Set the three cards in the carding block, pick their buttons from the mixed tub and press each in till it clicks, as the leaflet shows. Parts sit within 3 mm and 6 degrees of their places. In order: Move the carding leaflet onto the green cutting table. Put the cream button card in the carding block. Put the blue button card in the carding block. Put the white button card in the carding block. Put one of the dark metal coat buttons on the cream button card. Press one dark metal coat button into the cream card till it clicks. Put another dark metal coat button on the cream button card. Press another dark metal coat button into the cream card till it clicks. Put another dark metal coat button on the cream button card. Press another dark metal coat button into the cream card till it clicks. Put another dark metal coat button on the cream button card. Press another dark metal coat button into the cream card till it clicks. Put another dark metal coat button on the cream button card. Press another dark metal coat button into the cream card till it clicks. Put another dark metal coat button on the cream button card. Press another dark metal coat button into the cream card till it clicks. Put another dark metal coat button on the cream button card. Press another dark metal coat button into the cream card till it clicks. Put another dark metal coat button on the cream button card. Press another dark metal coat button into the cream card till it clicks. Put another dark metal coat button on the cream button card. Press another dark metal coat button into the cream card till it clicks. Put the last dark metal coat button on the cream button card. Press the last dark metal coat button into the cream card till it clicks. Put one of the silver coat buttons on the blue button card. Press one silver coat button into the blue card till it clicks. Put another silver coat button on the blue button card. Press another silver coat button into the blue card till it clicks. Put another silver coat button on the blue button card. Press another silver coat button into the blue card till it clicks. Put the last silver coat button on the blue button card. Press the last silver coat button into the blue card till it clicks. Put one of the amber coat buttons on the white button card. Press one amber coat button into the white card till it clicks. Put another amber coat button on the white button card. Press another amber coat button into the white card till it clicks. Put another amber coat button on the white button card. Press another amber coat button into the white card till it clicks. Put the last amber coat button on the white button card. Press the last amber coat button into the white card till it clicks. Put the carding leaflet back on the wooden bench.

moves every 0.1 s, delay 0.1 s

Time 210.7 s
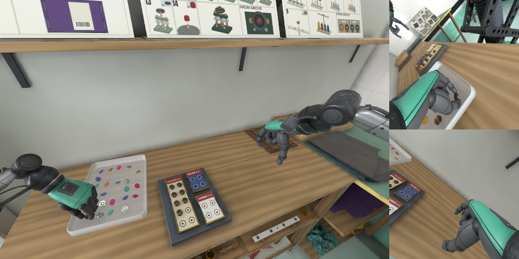C533 R562580344501600499464501593049t515503625i515591625m506543574r490540566l478539560e625549259 L417626315500600499401500511008t515469625i515437625m507456572r490460564l479461558e384569241 E494526

L506481500500497500500
L514476500500493500500
L530479501500483500500
L547485503500474500500
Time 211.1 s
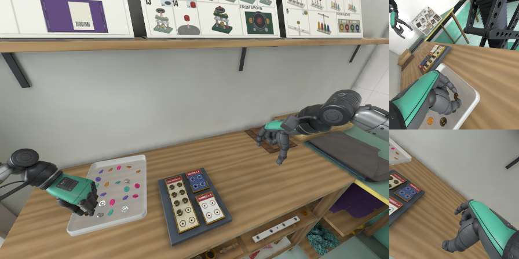C533 R562580344501600499464501593049t515503625i515591625m506543574r490540566l478539560e625549258 L420620315500600499400500506008t515469625i515437625m507456572r490459564l479461558e383567239 E494526

L560491503500467500500e496497491
L565493503500464500500
L567494503501463500500
L568495503501464499500
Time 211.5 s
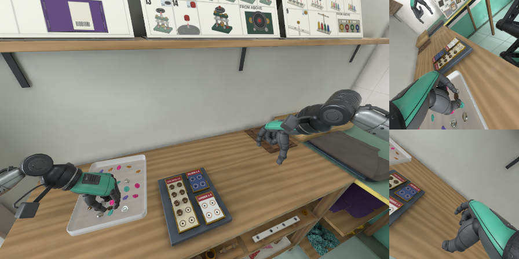C533 R562580344501600499464501593049t515503625i515591625m506543574r490540566l478539560e625549259 L441615317499600498406498465008t515469625i515437625m507456572r490459564l479461558e382566237 E494526

L569498504502466499500
L569501504502467499500t500498499i500502499
L568502505502467500500
L567503505501468500500i500502500
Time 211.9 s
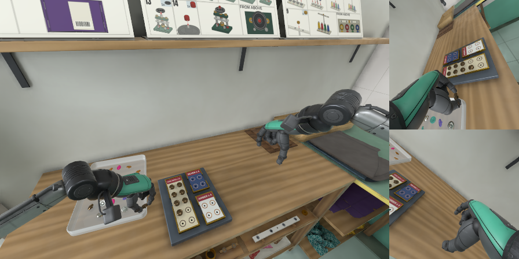C533 R562580344501600499464501593049t515503625i515591625m506543574r490540566l478539560e625549259 L469614318500600499433499425007t515469625i515437625m507456572r490459564l479461558e390576245 E494526

L562504504501471500500
L553506503501476500500t500498500
L536509502501485501500
L520511500501493501500
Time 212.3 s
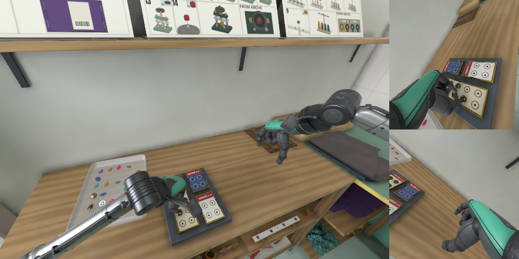C533 R562580344501600499464501593049t515503625i515591625m506543574r490540566l478539560e624549258 L493615320500600500468500405007t515468624i515437626m507456572r490459564l479461558e412591257 E494526

L507510500
L502507500
L500504500500500500500
hold
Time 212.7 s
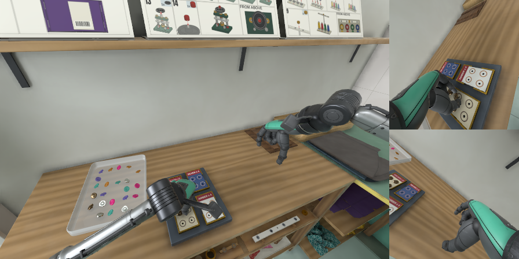C533 R562580344501600499464501593049t515503625i515591625m506543574r490540566l478539560e625549259 L499619320499600501474500403007t515468625i515437626m507456572r490459564l479461558e418593258 E494526

hold
L500502499
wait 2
L500502498
hold
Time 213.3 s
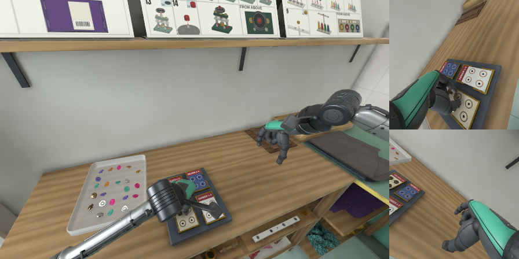C533 R562580344501600499464501593049t515503625i515591625m506543574r490540566l478539560e625549259 L499619320500600501474501403007t515468625i515437626m507456572r490459564l479461558e418593258 E494526

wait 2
Lt500499500i500501500
Lt500501500i500501500
L500501499i500499500
Lt500502500i500498500
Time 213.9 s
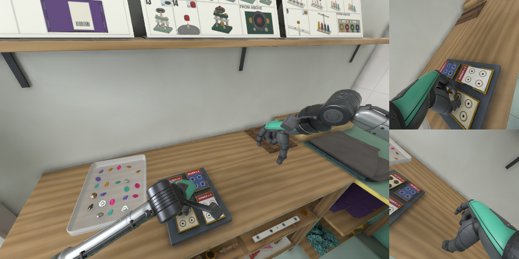C533 R562580344501600499464501593049t515503625i515591625m506543574r490540566l478539560e625549259 L499619320500600501474501403007t515468625i515437626m507456572r490459564l479461558e418593258 E494526

Lt500503500i500497500
Lt500503500i500496500
Lt500506500i499494500m500500501r500500501
Lm500500502l500500501
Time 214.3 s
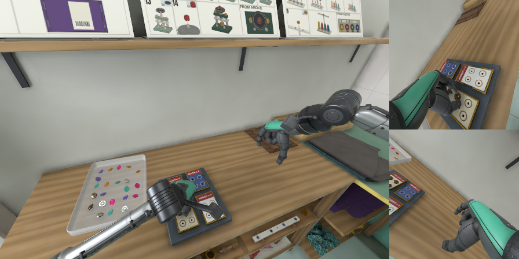C533 R562580344501600499464501593049t515503625i515591625m506543574r490540566l478539560e625549259 L499619319500600501474500403010t515471624i515435626m507456572r490459564l479461558e418593258 E494526

Lt501505500i500495500r500500502
L499501500
Li500497500
Lt500502500
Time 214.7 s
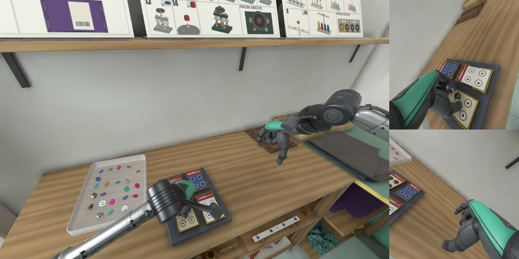C533 R562580344501600499464501593049t515503625i515591625m506543574r490540566l478539560e625549259 L499619319499600500474500403016t515475624i515432625m507456574r490459566l478461559e418593258 E494526

Lt500499500i499500500
Lt500498500i500501500m500500499r500500499l501500499
hold
L500498499499500500500
L500493497498500501500t499500500i500499500
L499490493495500502500t500502500m500500501r500500501l500500501
L498492488491500502500
